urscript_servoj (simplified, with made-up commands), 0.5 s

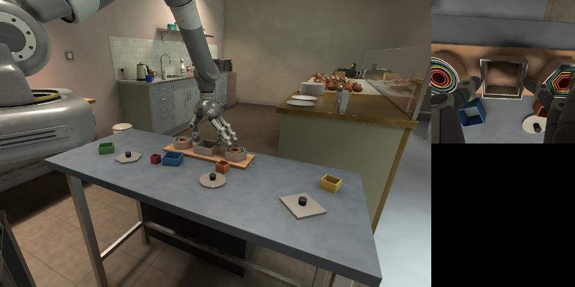R joints -10 53 9 92 -23 42 81, 627 168 925, 0 0 -100, 40 -91 0, 81, tips 0 -53 176, 30 119 162, 0 51 178, -30 119 161. Torso joints 907. Base. Camera 77 -549 1271, 59 71 -38, 77 -64 0
servoj([-0.1758, 0.9173, 0.1547, 1.6110, -0.4046, 0.7294, 1.4123])
rq_move(120)
set_thumb([0.000, -0.053, 0.176])
set_index([0.030, 0.119, 0.162])
set_middle([0.000, 0.051, 0.178])
set_ring([-0.030, 0.119, 0.161])
set_torso([0.907])
set_base([0.000, 0.000, 0.0000])

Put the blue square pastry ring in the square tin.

servoj([-0.1710, 0.8942, 0.1596, 1.6290, -0.4015, 0.7317, 1.4047])
rq_move(119)
set_index([0.030, 0.124, 0.157])
set_ring([-0.030, 0.124, 0.157])
set_base([0.000, 0.000, -0.0005])
